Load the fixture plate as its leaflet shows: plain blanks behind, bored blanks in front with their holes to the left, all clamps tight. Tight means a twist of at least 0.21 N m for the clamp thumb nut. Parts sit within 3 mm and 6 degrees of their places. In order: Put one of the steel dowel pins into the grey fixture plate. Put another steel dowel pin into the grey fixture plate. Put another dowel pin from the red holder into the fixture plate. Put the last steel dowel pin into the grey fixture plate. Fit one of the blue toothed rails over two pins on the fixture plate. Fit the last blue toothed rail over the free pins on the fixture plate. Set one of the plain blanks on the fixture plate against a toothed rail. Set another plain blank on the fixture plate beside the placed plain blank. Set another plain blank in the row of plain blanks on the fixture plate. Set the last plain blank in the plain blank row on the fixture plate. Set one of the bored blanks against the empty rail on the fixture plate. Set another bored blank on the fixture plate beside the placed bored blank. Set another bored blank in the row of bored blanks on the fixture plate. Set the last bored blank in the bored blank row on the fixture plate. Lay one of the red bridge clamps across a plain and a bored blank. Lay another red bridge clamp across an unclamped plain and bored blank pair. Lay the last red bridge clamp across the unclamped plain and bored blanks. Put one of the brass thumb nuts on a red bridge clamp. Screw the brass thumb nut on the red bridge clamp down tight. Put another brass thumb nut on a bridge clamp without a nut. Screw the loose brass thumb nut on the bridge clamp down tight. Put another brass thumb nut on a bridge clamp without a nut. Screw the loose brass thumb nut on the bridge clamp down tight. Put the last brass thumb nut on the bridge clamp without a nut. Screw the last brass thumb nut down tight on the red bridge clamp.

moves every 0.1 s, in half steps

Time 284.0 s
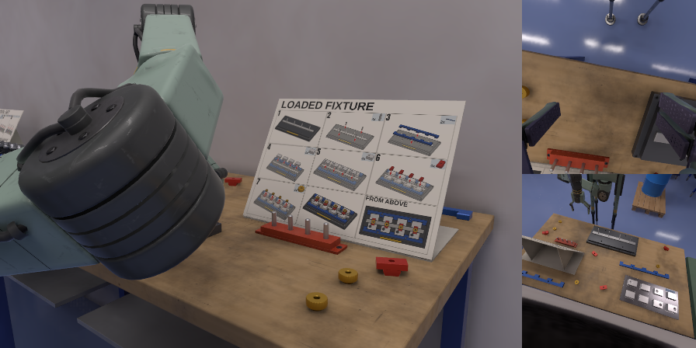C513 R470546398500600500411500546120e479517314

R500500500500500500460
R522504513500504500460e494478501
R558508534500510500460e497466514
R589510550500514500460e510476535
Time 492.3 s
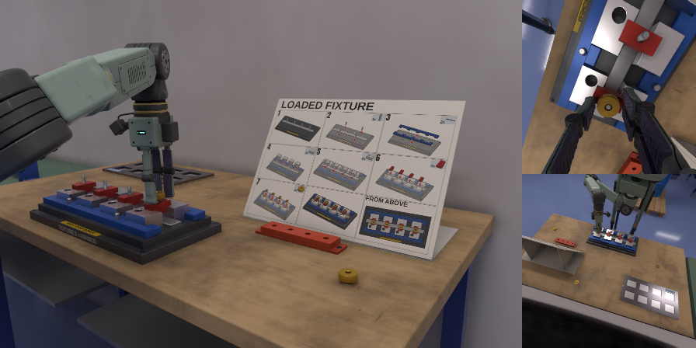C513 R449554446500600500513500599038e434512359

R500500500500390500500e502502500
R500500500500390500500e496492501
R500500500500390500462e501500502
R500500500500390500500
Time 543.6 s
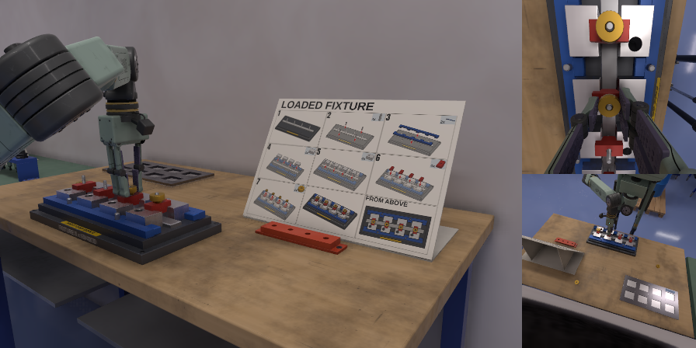C513 R431554460500600500438500422028e439503371

R500498500500568500500
hold
hold
R500498500500500500500
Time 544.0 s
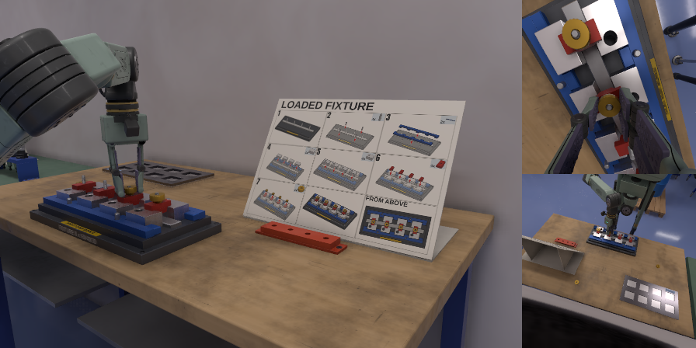C513 R431554460500600500412500452028e438502371

R500498500500492500514
R500498500500454500510e521530507
R500498500500414500500
R500502500500394500500
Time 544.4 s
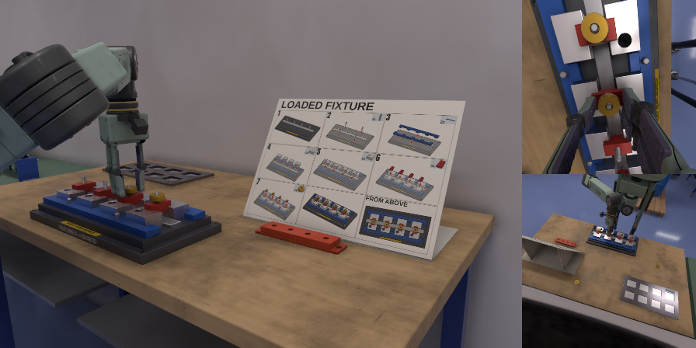C513 R431553460500600500432500426038e442507372

R500502500500392500500e522538511
R498500500500388500500e507512506
R500500500500388500500e501500502
R500500500500390500500e501500504
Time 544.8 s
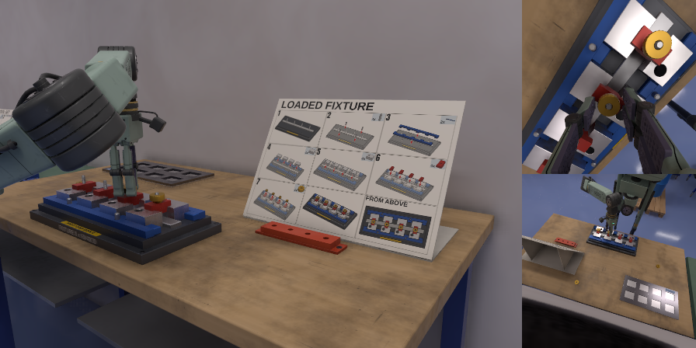C513 R431554460500600500506500400038e444512373

R500500500500388500500e498496500
R500500500500390500500e496494499
R500500500500390500500e503506503
R500500500500388500500e504508501
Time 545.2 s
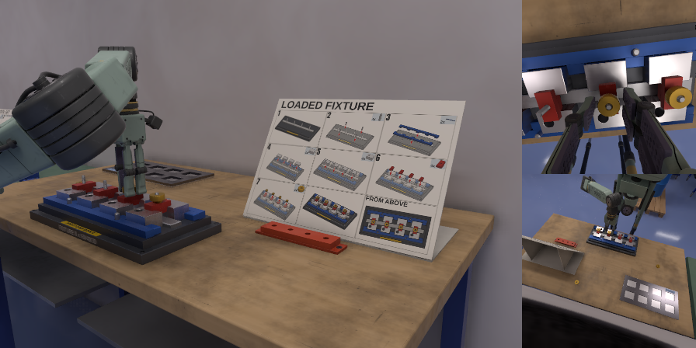C513 R431554460500600500577500437038e445513373

R500500500500390500500e500500500
R500500500500390500500e500500500
R500500500500390500500e500500500
R500500500500390500500e497494497
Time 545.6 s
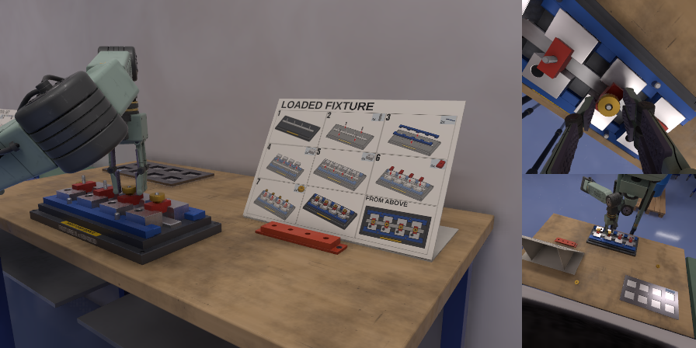C513 R431554460500600500599500512038e445513373

R500500500500388500500e497494497
R500500500500390500500e500500500
R500500500500390500500e500502500
R500500500500388500500e499498498
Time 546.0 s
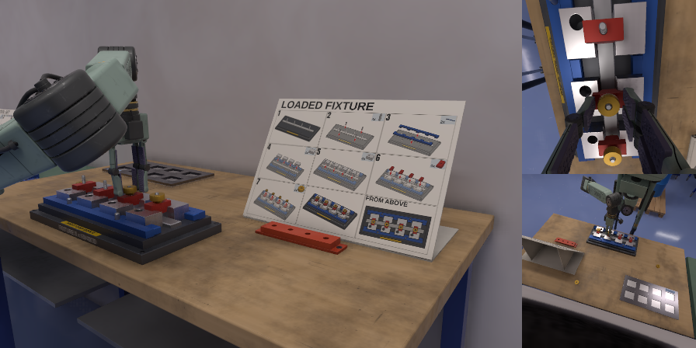C513 R431554460500600500560500580038e445513373

R500500500500388500500e504506501
R500500500500392500500e505508503
R500500500500388500500e500500500
R500500500500388500500e496494499
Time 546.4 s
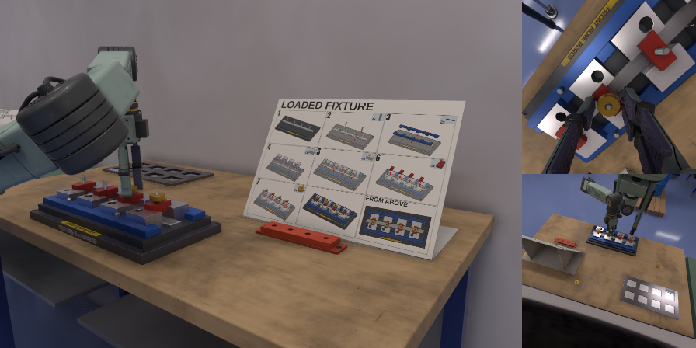C513 R431554460500600500482500598038e445513373

R500500500500388500500e498498500
R500500500500390500500e500500502
R500500500500388500462e498496500
R500500500500388500500e509514506
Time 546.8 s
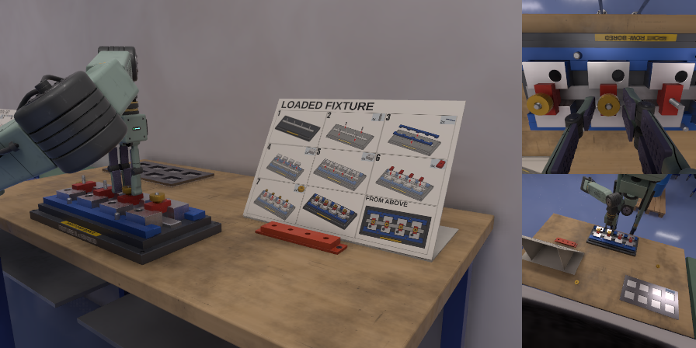C513 R431554460500600500416500554037e445513373

R500500500500398500500
R500500500500434500500
hold
hold
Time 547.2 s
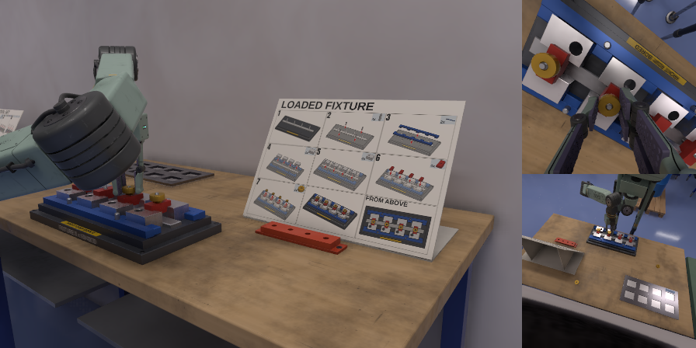C513 R431553460500600500400500508028e448519375

R500500500500500500500
hold
R500500500500508500500
R500500502500546500500e484468490
R500500502500586500500
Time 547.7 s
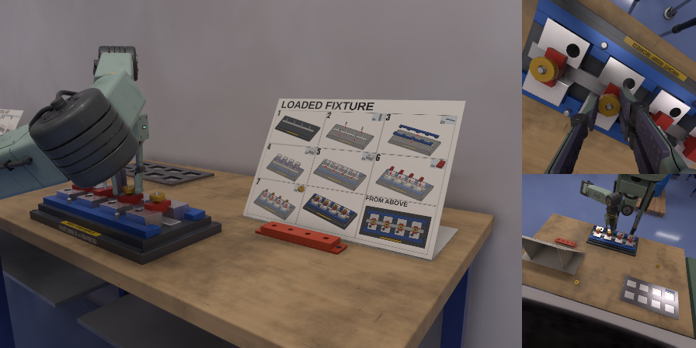C513 R431553460500600500402500521028e447516374

R500500502500606500500
R500500500500610500500e459432482
R500500500500612500500e472454489
R500500502500610500500e492486498
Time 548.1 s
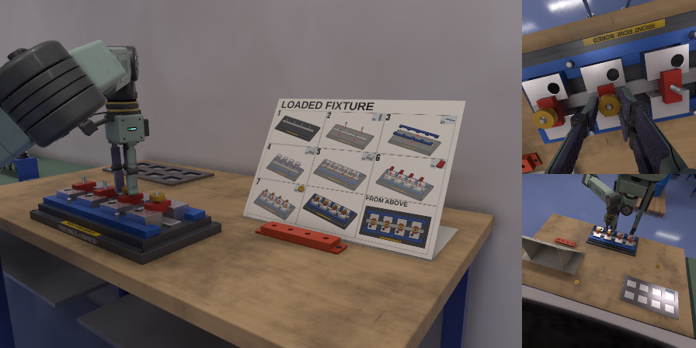C513 R431554460499600500446499584028e440505371

R500500502500612500500e500498502
R500500502500612500500e498496501
R501500502500610500500e501502502
R502500500500608500500e501502502
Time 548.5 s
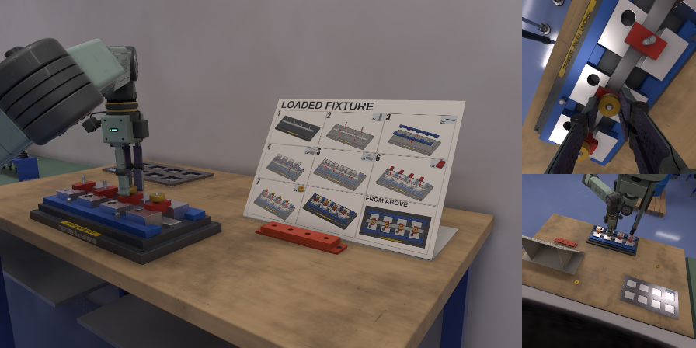C513 R431554460499600501525500597028e439504371

R502500500498610500500e500496502
R502500500498612500500e500494502
R502500500500610500500e501502502
R502500500500612498500e503504503
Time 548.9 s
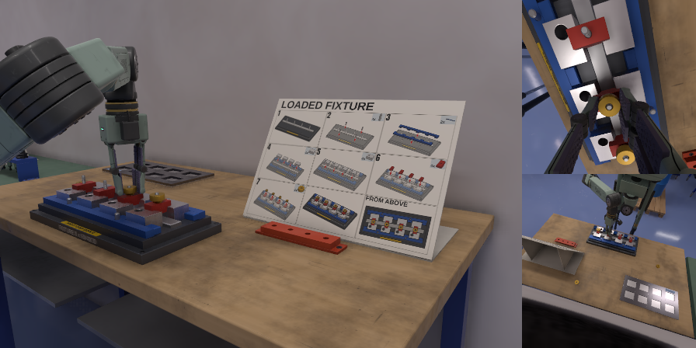C513 R431554460500600500587500549028e439504371

R502500500500612500500e500500502
R502500500500610500500e498496501
R502500500500612500500e501502502
R502500500500612500500e501502502
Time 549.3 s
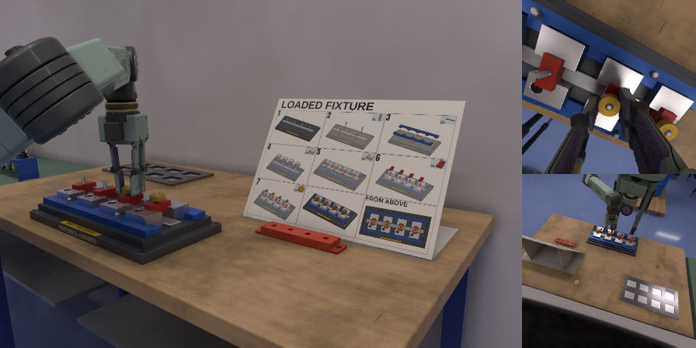C513 R431554460500600500598500479028e439504371

R502500500500610500500e498496501
R502500500500612500500e498496501
R500500500498610500500e503502503
R500500500498610500500e505504503
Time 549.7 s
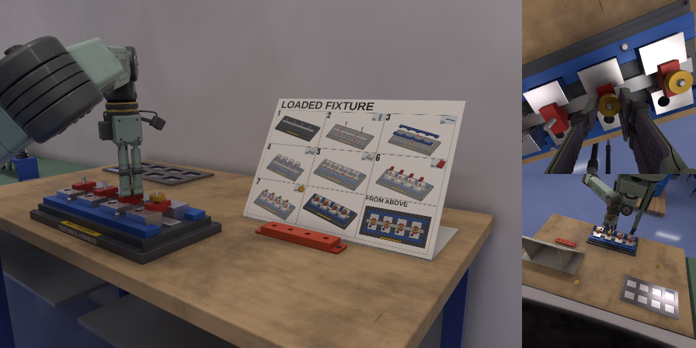C513 R431554460500600500542500409028e439504371

R500498500500610500500e500498500
R500498500500612500500e498496500
R500498500500612500500e500500500
R500498500500610500500e502502500
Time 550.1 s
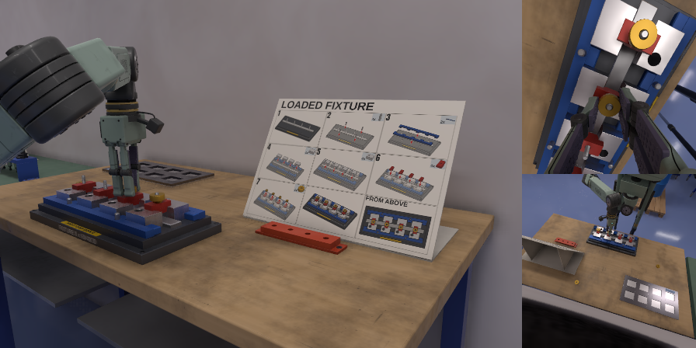C513 R431554460500600500464500407028e439504371

R500498500500610500500e500498500
R500498500500602500500e500498502
R500498500500564500500
R500498500500524500500e500500502
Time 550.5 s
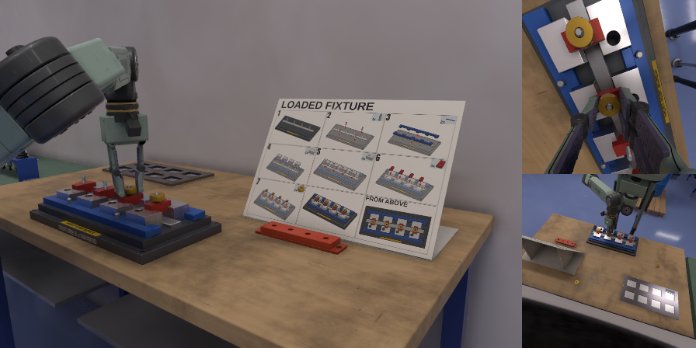C513 R431554460500600500415500448028e439503371

hold
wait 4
R500496500
hold
hold
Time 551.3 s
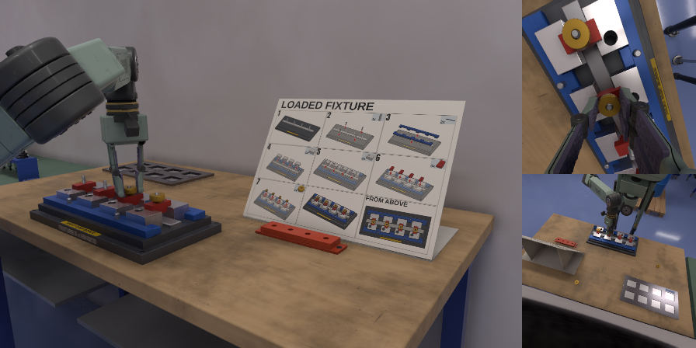C513 R431554460500600500412500452028e439504371

R500496502500456500515
R500496502500410500510
R500496500500390500500e529546515
R500500498500388500500e514526509
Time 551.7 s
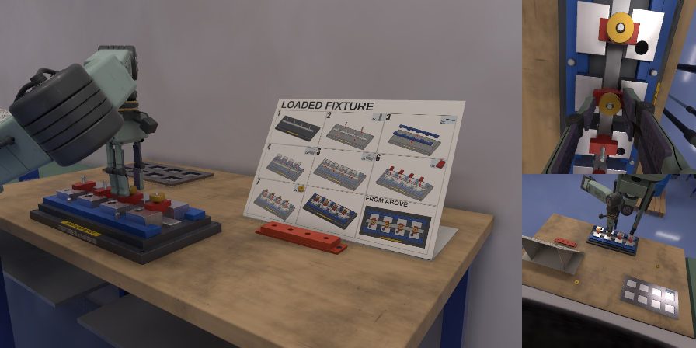C513 R431553460500600500457500410038e444511373

R500502500500388500500e505510503
R500500500500390500500e501504502
R500500500500390500500e503506503
R500500500500390500500e502504500
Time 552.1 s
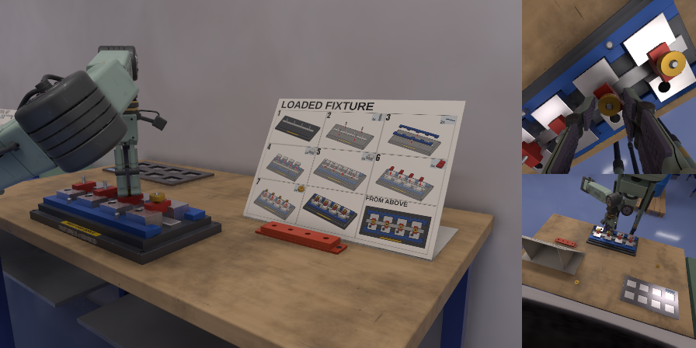C513 R431553460500600500536500407038e445513373

R500500500500388500500e498496500
R498500500500390500500e496494499
R500500500500388500500e500500500
R500500500500388500500e500500500
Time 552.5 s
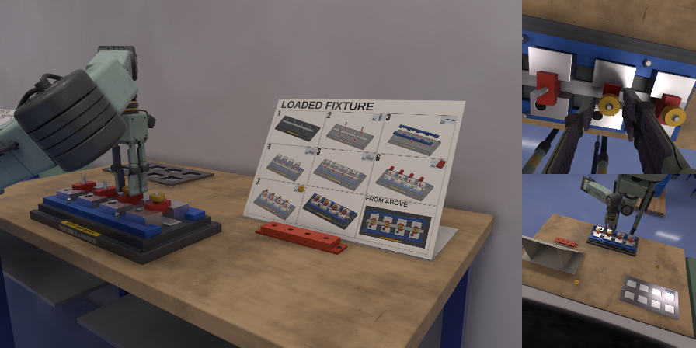C513 R431553460500600500593500463038e445513373

R500500500500390500500e499496498
R500500500500390500500e497494497
R500500500500390500500e499498498
R500500500500390500500e502504500
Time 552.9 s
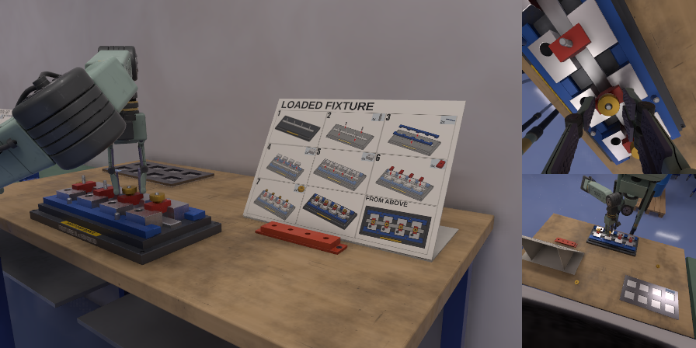C513 R431553460500600500591500542038e444512373

R500500500500390500500e504506501
R500500500500390500500e504506501
R500500500500390500500e502504500
R500500500500392500500e498498500
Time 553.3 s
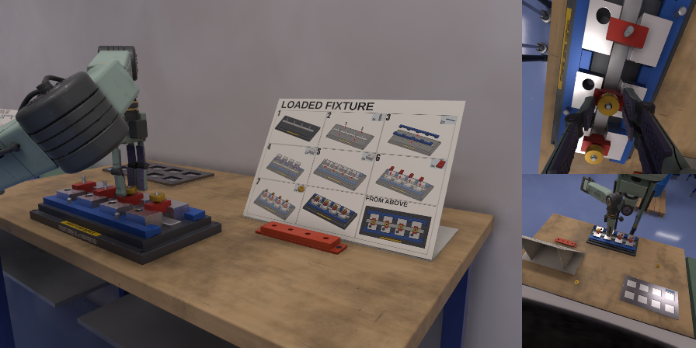C513 R431553460500600500532500595038e445513373

R500500500500390500500e497494497
R500500500500390500500e498496500
R500500500500388500500e500500500
R500500500500390500500e498498500
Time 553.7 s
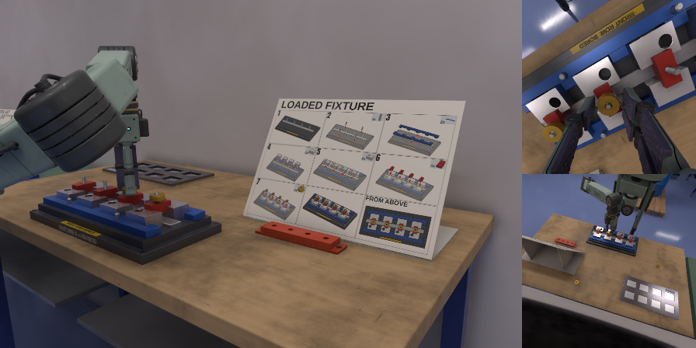C513 R431553460500600500453500588038e445513373

R500500500500388500500e498494501
R500500500500390500462e505508503
R500500500500388500500
R500500500500396500500e528552521
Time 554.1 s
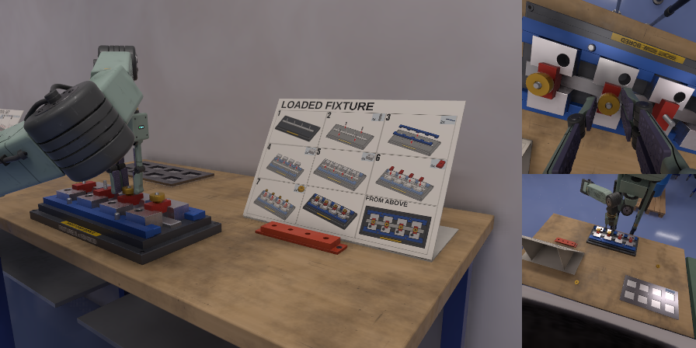C513 R431553460500600500404500526030e446516374

R500500500500434500500
R500500500
hold
hold
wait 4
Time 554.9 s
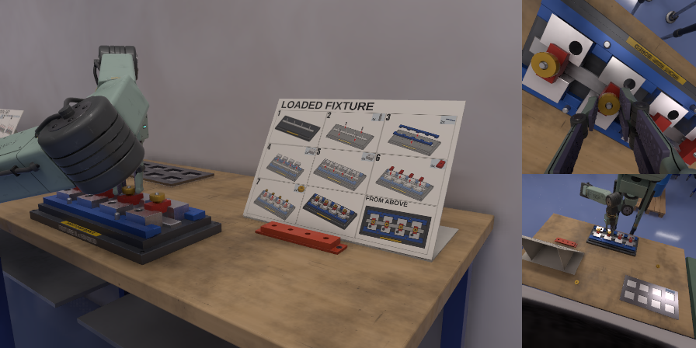C513 R431553460500600500400500508028e449520376

R500502500
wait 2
R500502500500544500500
R500502500500590500500e472448479
R500502500500610500500
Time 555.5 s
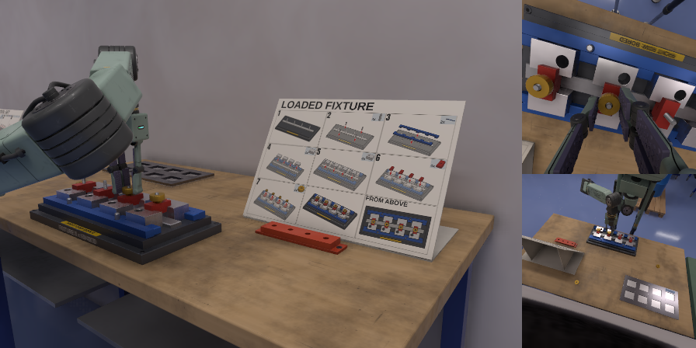C513 R431553460500600500412499547028e446515374

R500502500500610500500e459432480
R500502500500612500500e462438485
R500502500500610500500e479466493
R500502500500610500500e496494499
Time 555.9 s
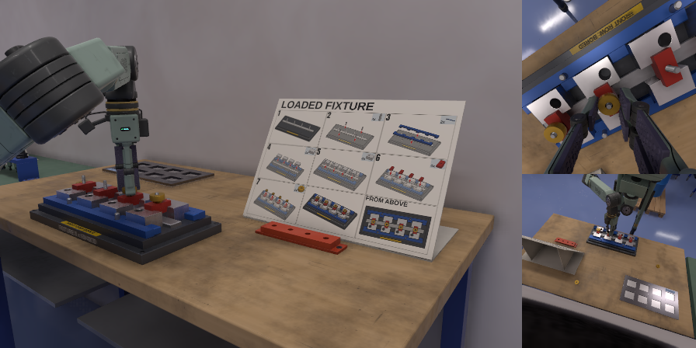C513 R431553460500600500475500597028e439504371

R500502500500612500500e501504502
R500502502500608500500e500500502
R500502502500610500500e500496502
R500502502500610500500e502502500
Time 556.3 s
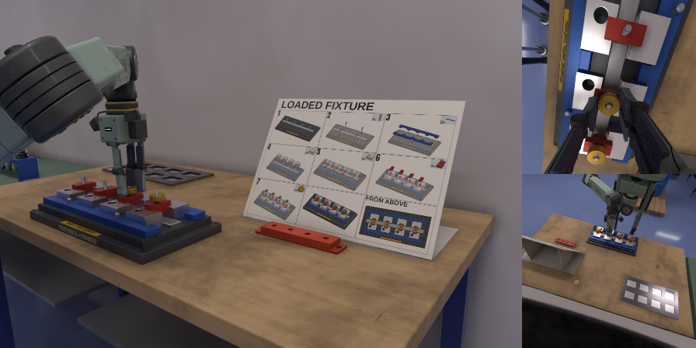C513 R431553460500600500552500585028e439504371

R500502502500610500500e504506501
R500502502500614500500e500500500
R500502502500612500500e498496500
R500502502500612500500e502502500
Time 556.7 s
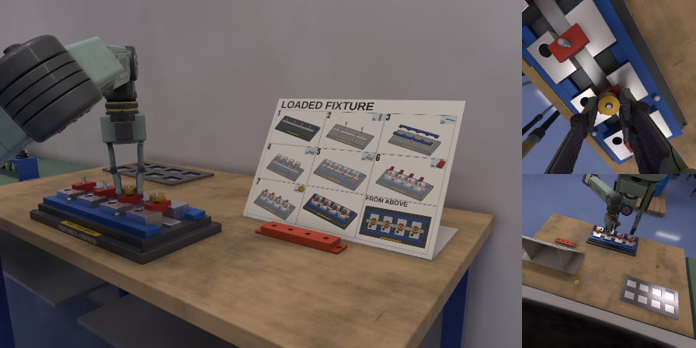C513 R431553460500600500598500520028e439503371

R500502502500612500500e504504501
R501502502500612500500e502500500
R501502502500608500500e500498500
R501502502500608498500e502502500
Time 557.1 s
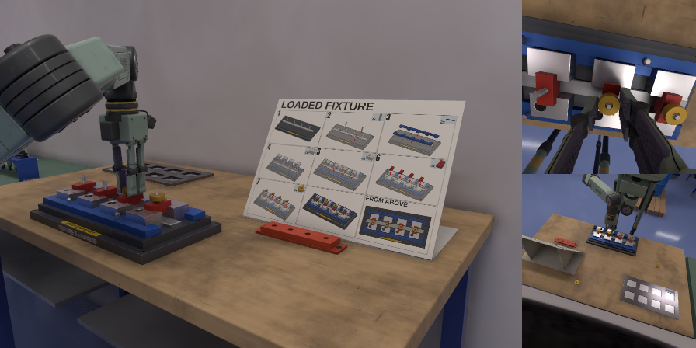C513 R431553460500600500582500443028e439503371

R501500502500612498500e504506501
R502500500500612500500e500500500
R500500500500610500500e498496500
R500500500500612498500e500500498
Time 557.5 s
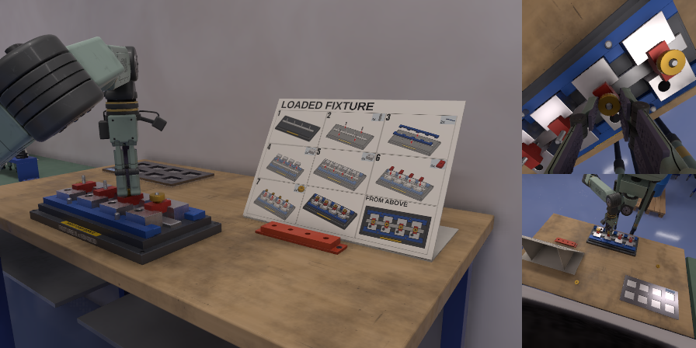C513 R431554460500600500515500401028e439503371

R500500500500614498500e502504500
R500500500500614500500e500500500
R500500500500614500500e498496500
R500500500500610500500e502500500
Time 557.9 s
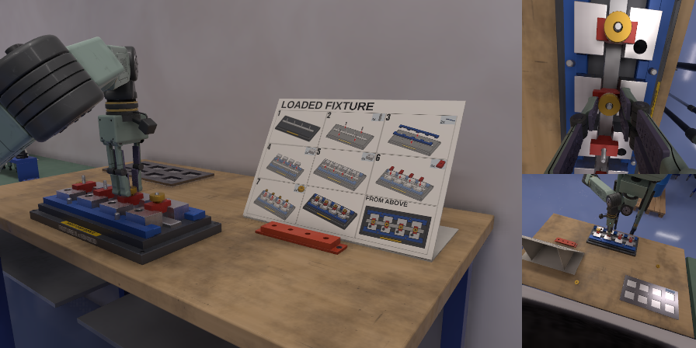C513 R431554460500600500438500422029e439503371

R500500500500604500500e500500500
R500500500500572500500
R500500500500534500500e496496499
hold
